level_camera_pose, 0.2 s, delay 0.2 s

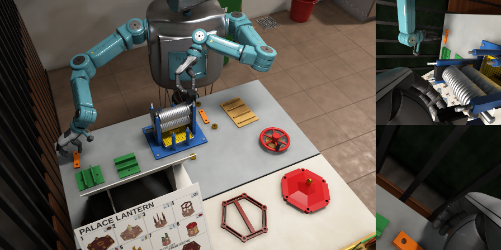R -510 1177 841, 0 100 0, -97 0 -26, 41, tips 15 18 124, 21 75 125, 4 75 126. L -3 991 1039, 26 75 -61, 93 -2 37, 20, tips 15 -28 124, 21 -62 125, 5 -62 125. Base. Camera 1246, 0 76 65, 100 0 0
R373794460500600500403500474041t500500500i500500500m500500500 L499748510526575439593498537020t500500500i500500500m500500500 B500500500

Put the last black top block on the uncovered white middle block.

R373794460500600500403500474042 L499750510526575439593498537005t502479494i499511497m500509496
